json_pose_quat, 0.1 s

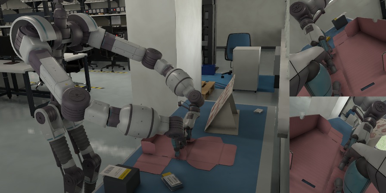R 738 -19 8, 0 12 -99, -5 99 12, 13, tips 24 36 130, 25 84 138, 9 55 86. L 734 111 7, 0 -11 -99, -6 99 -11, 13, tips 23 -37 130, 25 -85 137, 9 -55 86. Base. Camera 1150 -1190 714, -43 85 -30, 90 44 -6
{"right": {"position": [0.738, -0.019, 0.008], "rotation": [0.003, -0.026, 0.998, 0.060], "gripper": 0.013, "thumb": [0.024, 0.036, 0.130], "index": [0.025, 0.084, 0.138], "middle": [0.009, 0.055, 0.086]}, "left": {"position": [0.734, 0.111, 0.007], "rotation": [0.001, 0.029, -0.998, 0.055], "gripper": 0.013, "thumb": [0.023, -0.037, 0.130], "index": [0.025, -0.085, 0.137], "middle": [0.009, -0.055, 0.086]}, "base": [0.000, 0.000, 0.000]}

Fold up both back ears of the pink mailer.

{"right": {"position": [0.737, -0.014, 0.004], "rotation": [0.002, -0.027, 0.999, 0.043], "gripper": 0.012, "thumb": [0.025, 0.036, 0.132], "index": [0.026, 0.080, 0.134], "middle": [0.009, 0.055, 0.083]}, "left": {"position": [0.734, 0.107, 0.004], "rotation": [0.002, 0.029, -0.999, 0.041], "gripper": 0.010, "thumb": [0.024, -0.037, 0.132], "index": [0.026, -0.080, 0.134], "middle": [0.009, -0.055, 0.082]}}
